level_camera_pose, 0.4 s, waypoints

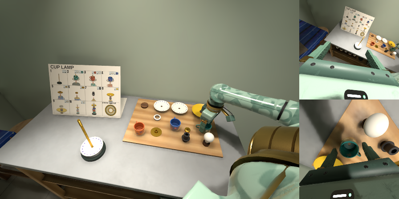R 291 543 440, 0 100 0, -74 0 -67, 78. L -416 129 -14, -7 53 84, 100 -1 9, 110. Base. Head -39 40. Camera 598, 0 64 77, 100 0 0
R573636360500600500426500433078 L396532247493553584600499509110 B500500500 E500500

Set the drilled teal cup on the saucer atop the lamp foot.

R573637360500600500426500433078
